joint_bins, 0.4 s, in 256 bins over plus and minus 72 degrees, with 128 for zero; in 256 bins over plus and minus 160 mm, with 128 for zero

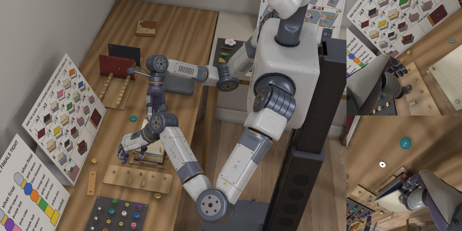R joints 23 13 -23 97 56 -99 120, 485 -11 83, -11 95 -30, 1 -30 -95, 5, tips 15 38 123, 19 58 125, 5 58 125, -13 57 122, -27 57 109. L joints 26 45 -41 122 24 -82 51, 498 202 95, 0 0 -100, -100 0 0, 31, tips 15 -24 125, 21 -70 126, 4 -70 126, -12 -70 122, -28 -72 110. Torso joints 734. Base. Camera 230 1342 1325, 9 -75 -66, -98 -17 6

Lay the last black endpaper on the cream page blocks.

125 139 137 133 140 129 123 15 128 128 128 128 128 128 128 128 128 128 131 128 128 131 128 128 128 128 128 128 128 128 82 128 128 128 128 128 128 128 128 128 128 128 128 128 128 128 128 128 128 128
